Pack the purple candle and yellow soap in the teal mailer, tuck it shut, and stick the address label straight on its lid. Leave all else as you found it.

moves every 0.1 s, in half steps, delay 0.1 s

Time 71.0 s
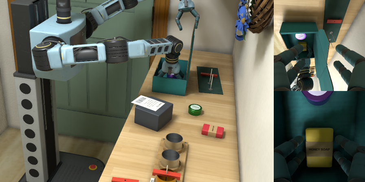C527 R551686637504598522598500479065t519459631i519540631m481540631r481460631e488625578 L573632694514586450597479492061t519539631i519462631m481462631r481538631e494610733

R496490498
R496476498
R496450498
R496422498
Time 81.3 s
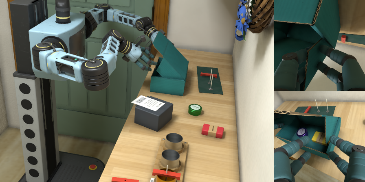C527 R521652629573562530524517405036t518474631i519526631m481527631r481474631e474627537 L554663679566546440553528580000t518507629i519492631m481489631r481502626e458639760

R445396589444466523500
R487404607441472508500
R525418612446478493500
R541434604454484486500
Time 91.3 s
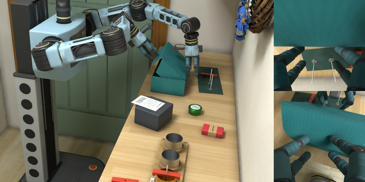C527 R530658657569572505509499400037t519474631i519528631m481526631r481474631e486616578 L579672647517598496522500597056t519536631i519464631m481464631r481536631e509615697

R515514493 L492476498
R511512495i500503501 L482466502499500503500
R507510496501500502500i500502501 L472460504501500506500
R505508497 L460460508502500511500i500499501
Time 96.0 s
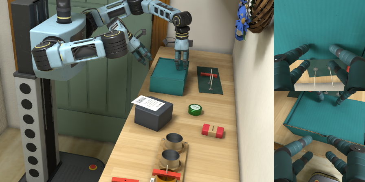C527 R523662652567574507508503400024t519481631i519521631m481519631r481480631e486617571 L564664649513599499527498596032t519523631i519475631m481476631r481524631e506608707

R558440355514502510500t500511496i500483494m500483493r500517494 L488460500517560466500t500484495i500524492m500524491r500476491
R565436344516502514500t500504499i500494498m500493498r500506498 L488476503517566463500t500496500i500504500m500505500r500496500
R568432337519502516500t500509497i500486495m500486495r500514495 L483486499518568461500t500501501m500498501r500502501
R573430337530504526500t500495502i500506503m500508503r500493503 L471492487518570461500t500494498i500509497m500509497r500491497
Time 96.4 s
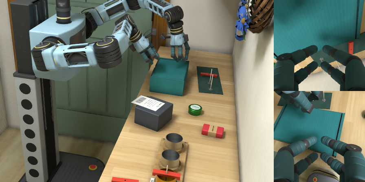C527 R534651626560578515506514401002t519490628i519508627m481506627r481492627e480618548 L563658649535594499559479578015t519516630i519485630m481485630r481515629e502604712

R575428340540504534500 L460496473520570460500t500501501i500497502m500497502r500503502
R576430354556506545500 L447500460520570460500m500496502r500504502
R577434370566508553500r500496501 L438502446518570461500
R571442387571508557500 L429504436518570461500
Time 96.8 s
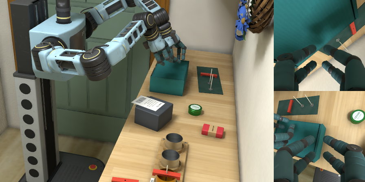C527 R546641604540584537496542409017t519483631i519516631m481516631r481483631e472623535 L556658642553584492576457549016t519516631i519484631m481484631r481516631e499602718

R564450406570506555500 L421506427518570461500e492482495
R549460427559506546500 L415506421518572461500e495480484
R535472447544504534500 L410506417519572462500e499480475
R519482469526504519500 L407508414519572462500e500482467
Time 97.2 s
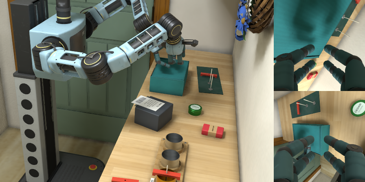C527 R553635593523577559481563425017t519483631i519516631m481517631r481483631e475625538 L545659631563574479577439518017t519517631i519483631m481483631r481517631e498599716

L406508410519570462500e505484459
L404510407516570462500e508486448
L403512400517568463500e511486434
L400520388513558468500e515490406
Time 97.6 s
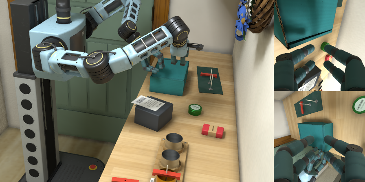C527 R554634592520575563478567429017t519483631i519516631m481517631r481483631e476625539 L529660614567562459560423480017t519517631i519483631m481483631r481517631e499596708

R498500501500500500500 L399528376510544478500e514498376
L400538367506528487500e512508349
L404542362e502520334
L411544369e493532337
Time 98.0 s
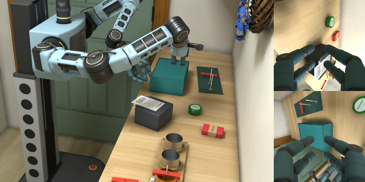C527 R554634591520575563478567429017t519483631i519516631m481517631r481483631e476625539 L514666593565559452550419468017t519517631i519483631m481483631r481517631e500596686

L419542381e482536353
L435534406497500499500
L452524431
L470514460
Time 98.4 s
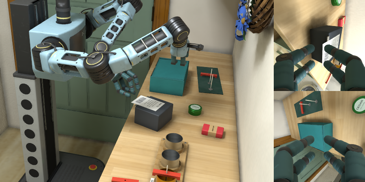C527 R554634591520575563478567429017t519483631i519516631m481517631r481483631e476625539 L504671578565559451549419468017t519517631i519483631m481483631r481517631e497601666

hold
hold
hold
hold
hold
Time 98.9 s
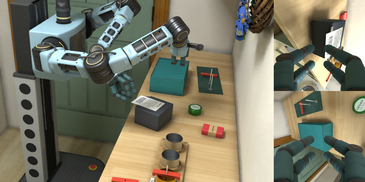C527 R554634591520575563478567429017t519483631i519516631m481517631r481483631e476625539 L503672577565558451550419469017t519517631i519483631m481483631r481517631e497602663

hold
L502498503
R498498504
hold
L500500504
R498498504
hold
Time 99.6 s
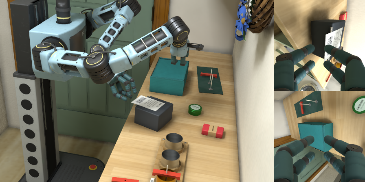C527 R554634591520575563478567429017t519483631i519516631m481517631r481483631e476625539 L503672577565558451550419469017t519517631i519483631m481483631r481517631e497602664

hold
L505500497
L514502492
L524504485
L531504481
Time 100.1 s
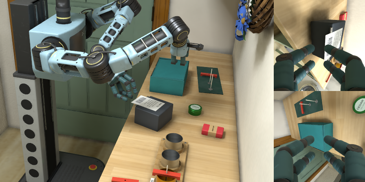C527 R554634592520575563478567429017t519483631i519516631m481517631r481483631e476625539 L505672576565559451550419469017t519517631i519483631m481483631r481517631e497603663

L533502482
L532500483
L530500484
L524498485
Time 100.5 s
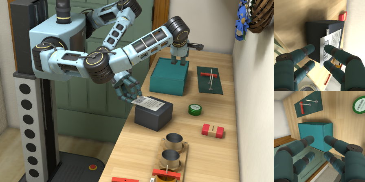C527 R554634592520575563478567429017t519483631i519516631m481517631r481483631e476625539 L511673572565559451550419469017t519517631i519483631m481483631r481517631e498605663

L515498490
hold
hold
hold
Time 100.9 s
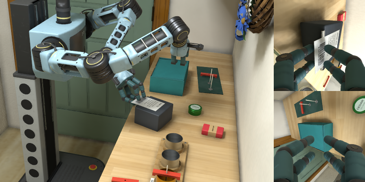C527 R554634592520575563478567429017t519483631i519516631m481517631r481483631e476625539 L513673571565559451550419469017t519517631i519483631m481483631r481517631e498605662

hold
L499498503t500495500i500506500m500505500r500496500
hold
L499496503t500495500i500506500m500505500r500495500
Lt500495500i500506500m500505500r500496500
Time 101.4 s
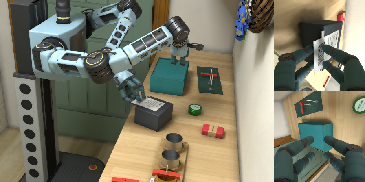C527 R554634592520575563478567429017t519483631i519516631m481517631r481483631e476625539 L513673571565558451550419469007t519512631i519488631m481488631r481513631e498605663

L498494501t500495500i500506500m500505500r500496500
L498494501t500495500i500506500m500505500r500495500
L501486502t500499500m500505500e497490502
L504476500t500500499r500495500
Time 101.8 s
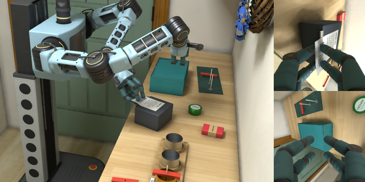C527 R554634592520575563478567429017t519483631i519516631m481517631r481483631e476625539 L513672571565558451550419469000t519509632i519493632m481492631r481509631e498605663

L511456495t500496498i500505497m500504498r500497498
L517438489t500491497i500509496m500508496r500492496
L525420484t500489495i500514492m500513493r500487493
L534408479501502502500
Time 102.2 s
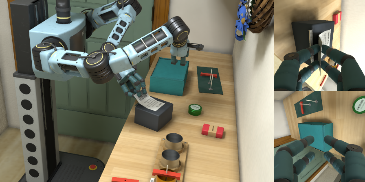C527 R554634592520575563478567429017t519483631i519516631m481517631r481483631e476625539 L516662569565559451550419469000t519506631i519495631m481495630r481507630e497601665

L535396481505500508500t500491496i500514493
L534386493508500514500e491472520
L533400534509496518500i500514493
L535424579508492516500
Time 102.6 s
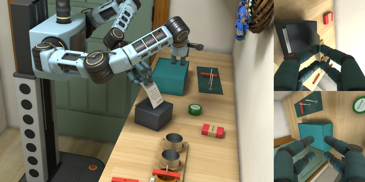C527 R554634591520575564478567429017t519483631i519516631m481517631r481483631e476625539 L522646569561565455556424466000t519506631i519495631m481495630r481507630e496597668

L542456620505486511500
L547482643504484507500
L549500654502482503500e514492625
L549508658502480503500e508498630
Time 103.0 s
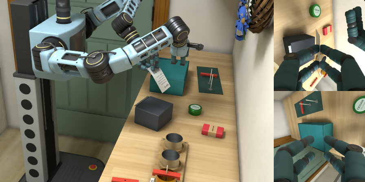C527 R554634592520575563478567429017t519483631i519516631m481517631r481483631e476625539 L529642591562568460561427469000t519506631i519495631m481495630r481507630e499594685

L550512660502480503500e500504632
R498500504 L549512662502480503500
R497508514 L549512662502480503500
R496522528 L549512662503480501500
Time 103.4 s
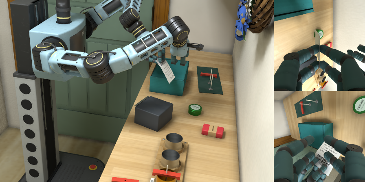C527 R554634592520575563478567429017t519483631i519516631m481517631r481483631e476625539 L536644612564569466565428475000t519506631i519495631m481495630r481507630e499596707

R496544554 L551512661503480501500e471534627
R494564577 L549512658503480501500e462536620
R493576594 L545512644501480502500
R492582597 L537512628502482503500
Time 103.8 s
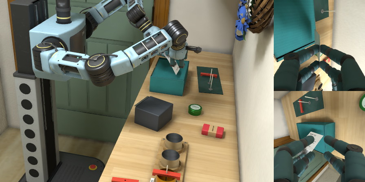C527 R554644604520575563478566428017t519483631i519516631m481517631r481483631e477629540 L546646639567570474567429482000t519506631i519495631m481495630r481507630e494601727

R492570582 L529508600501486502500
R493552561 L521506572503490501500
R494530536 L512504542
L504502521
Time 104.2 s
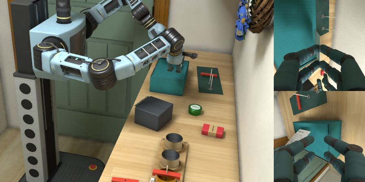C527 R553652613520575563478566428017t519483631i519516631m481517631r481483631e479634542 L549647650567570477569429485000t519506631i519495631m481495630r481507630e489606736

hold
hold
R497500499
hold
hold
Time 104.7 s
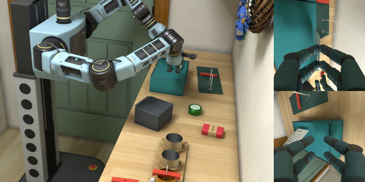C527 R553653614520575563478566429017t519483631i519516631m481517631r481483631e479634542 L549647651568570478569429485000t519506631i519495631m481495630r481507630e489607736

hold
R498500497 L498498497
hold
L496498498
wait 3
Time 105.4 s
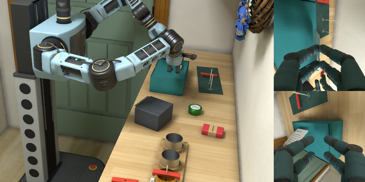C527 R553653614520575563478566429017t519483631i519516631m481517631r481483631e479634542 L549647651568570478569429485000t519506631i519495631m481495630r481507630e489606736

L501510497
L502522499
R499500510 L496536500
R502504522 L488546503
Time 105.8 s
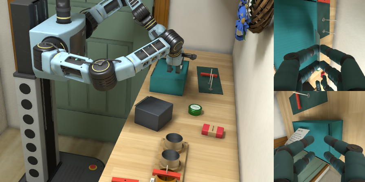C527 R553653614520575563478567429017t519483631i519516631m481517631r481483631e479634542 L550649651568570478569429485000t519506631i519495631m481495630r481507630e490607736

R507510545 L475550506e500512507
R511516566 L469550507
R515520585 L466548507
R517522595 L468548506
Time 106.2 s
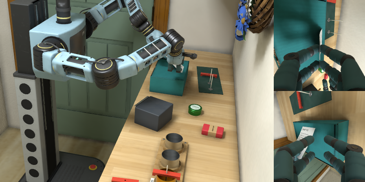C527 R555655623520575563478566429017t519483631i519516631m481517631r481483631e482634548 L546657652568570478569429485000t519506631i519495631m481495630r481507630e490610737

R519524602 L474546504
R519526602 L480544503
R516532589 L485538502
R513536574 L488532500
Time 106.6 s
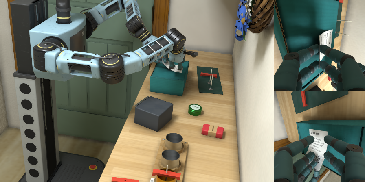C527 R559660638519575563478566428017t519483631i519516631m481517631r481483631e486634561 L543664653568570478569429485000t519506631i519495631m481495630r481507630e490612738

R508538551
R504536533 L494510499
R501532516
R497526507
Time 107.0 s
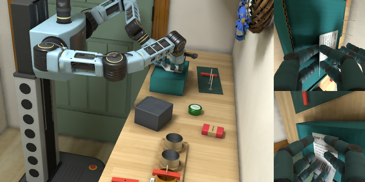C527 R560666646520575563478566429017t519483631i519516631m481517631r481483631e487637567 L542667653568570478569429485000t519506631i519495631m481495630r481507630e491613738

R498518501
Ri500501500
hold
Ri500504501m500503501
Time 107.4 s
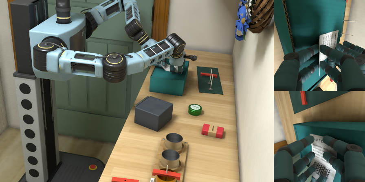C527 R560667646520575563478566429014t519483631i519513630m481514630r481483631e487637567 L542667653568570478569429485000t519506631i519495631m481495630r481507630e491613738

R497504499i500505502
Ri500506502m500504502
Ri500507502m500505502
Lt500494497i500511495m500509496r500490495
Ri500508503m500506502 L499496498501500506500t500498499i500504498m500503498r500497498
Ri500509503 L503494498501500513500t500501500i500499500m500499500r500501500
Ri500510503m500507503 L505492497505500527500t500503500i500497500m500497500r500503500
Ri500510503m500508503 L505492497509500541500t500505500i500495500m500495500r500505500e510474475
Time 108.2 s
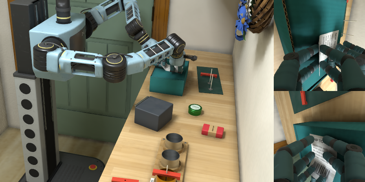C527 R560667646520575563478567429015t519483631i519514630m481515630r481483631e487637566 L542667653563575479573434484000t519508631i519493631m481493631r481508630e491613738

Ri500511503 L508494497512500554500t500509500i500489500m500491500r500509500e519472462
Ri500511503 L505496497514500560500t500506501i500488500r500506501e525474454
Ri500512503m500509502 L502498496516498563500t500504500i500490499
L495500496518498562500t500501500i500493499
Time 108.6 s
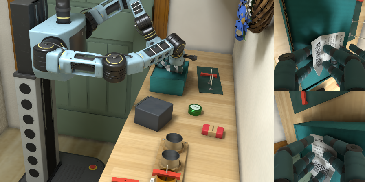C527 R560667646520575564478567429015t519483631i519514630m481515631r481483631e487637566 L543667653538591486589460480015t519516631i519485631m481485631r481515631e494609731

Ri500513503 L487500499519498557500i500494500
Rm500510502 L481500500519498549500
Ri500514503 L475498501516500542500
Rm500510503 L472500504513500532500
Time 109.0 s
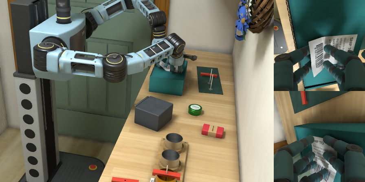C527 R560667646520575564478567429016t519483631i519515630m481516630r481483631e487637566 L541668653511599495597488479017t519516631i519483630m481484631r481516631e499608723

Ri500514503m500510503 L470500505509500522500i500496501
Rm500510503 L476502503507500515500i500502501
Ri500514503m500510503 L485502502i500504500
Li500504500
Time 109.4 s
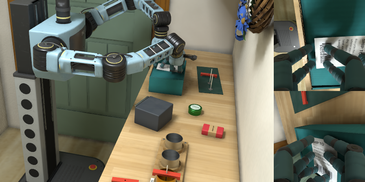C527 R560667646520574564478567429017t519483631i519516631m481516631r481483631e487637567 L537668654501600499598499478019t519516631i519480631m481484631r481516631e500608721

L496500500
Ri500515503
Rm500511502
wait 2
Rm500511503
Ri500515503
Ri500516503 L501500497
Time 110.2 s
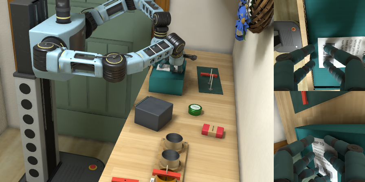C527 R560667646520574564478567429017t519483631i519516631m481517631r481483631e487637567 L536668654500600500598500478016t519516631i519484631m481484631r481516631e500608721

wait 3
R501496497m500512502 L499492498t500506500i500494500m500494500r500507500
R497482492 L499486498t500518500i500482500m500482500r500518500
R491466470i500516503 L499478498500498500500t500522500i500478500m500478500r500522500
R481456443m500508502 L499476498
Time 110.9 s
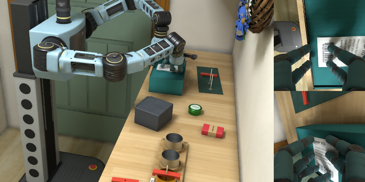C527 R560664644520575563478566429028t519483631i519527633m481526633r481483631e487636566 L537666654500600500598500479052t519535631i519467631m481467631r481533632e500607721

R467452410i500507501m500499500 L502472496i500491500m500491500
R458454383i500493499m500492499 L511472495500498500500
R451460365i500487498m500491498 L530478491502496499500
R450464359m500493498 L549488488
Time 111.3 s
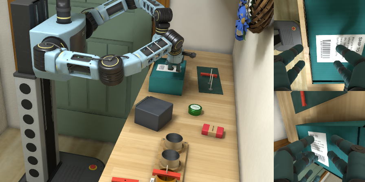C527 R554657627521574563478567429024t519483631i519523633m481520632r481483631e483635551 L540662653500600500598500480061t519539631i519461631m481462631r481539631e500606720

R454468366i500492498m500496499 L560498486500496500500
R459472382 L560508486500496500500
R466476408 L546522490
R473482434 L527534495e512510478
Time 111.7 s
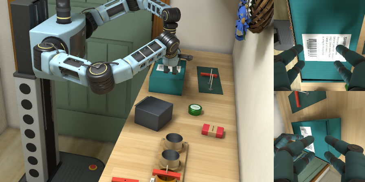C527 R548653609521574564478567429018t519483631i519517631m481517631r481483631e475635537 L548664651499600500598501482062t519539631i519461631m481461631r481539631e503608714

R483490461 L513538499
L504534500499498498500
R496498493 L500528500
L498520501
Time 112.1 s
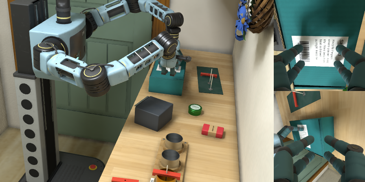C527 R547652605520575563478567429018t519483631i519517631m481517631r481483631e473635534 L550669651500600500598500483062t519539631i519461631m481461631r481539631e504609713

R497498499 L498500501
L498482504
L495454515499500498500
L489428535495500496500
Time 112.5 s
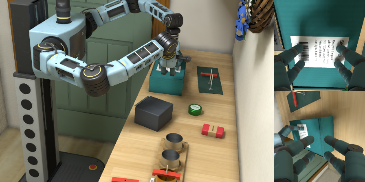C527 R547652605520575563478567429018t519483631i519517631m481517631r481483631e473635534 L550666652501600499599499483062t519539631i519461631m481461631r481539631e504608713

L476420571489502493500
L466424608482502490500
L460432636478502488500
L458438649475502487500
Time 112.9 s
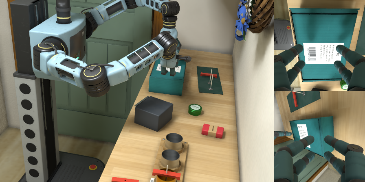C527 R547652605520575563478567429018t519483631i519517631m481517631r481483631e473635534 L546655665506599491598493482062t519539631i519461631m481461631r481539631e495608729

L458444641476502489500
L462450628479502489500
L468460600485502491500
L477472573489502493500
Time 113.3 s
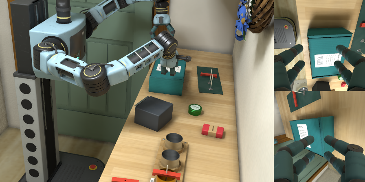C527 R547652606520575563478567429018t519483631i519517631m481517631r481483631e473635534 L541647685512597479597484483062t519539631i519461631m481461631r481539631e481615747

L485484545
hold
hold
hold
